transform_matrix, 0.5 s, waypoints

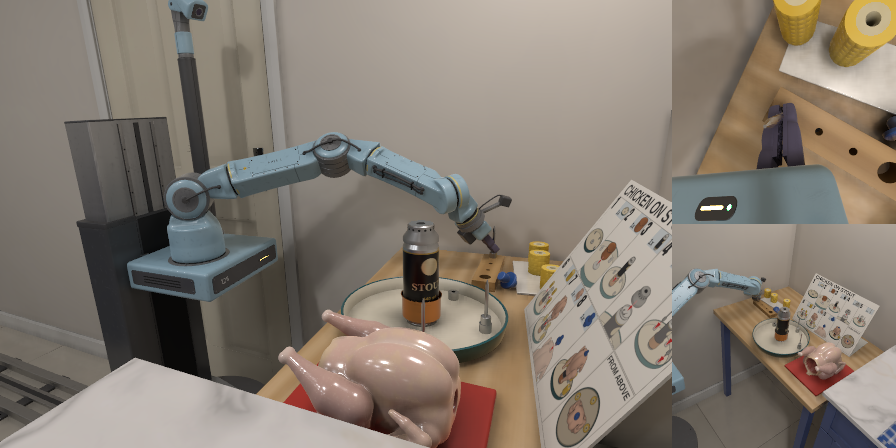R 824 227 52, 52 38 -77, 60 -80 0, 2. Base. Camera 899 -835 401, -42 87 -26, 91 42 -5
matrix: 0.616 0.596 0.515 0.824 0.458 -0.803 0.382 0.227 0.641 0.001 -0.767 0.052; gripper: 0.002
base: 0.000 0.000 0.000

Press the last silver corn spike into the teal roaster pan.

matrix: 0.617 0.598 0.512 0.824 0.460 -0.802 0.382 0.228 0.639 0.000 -0.769 0.051; gripper: 0.000
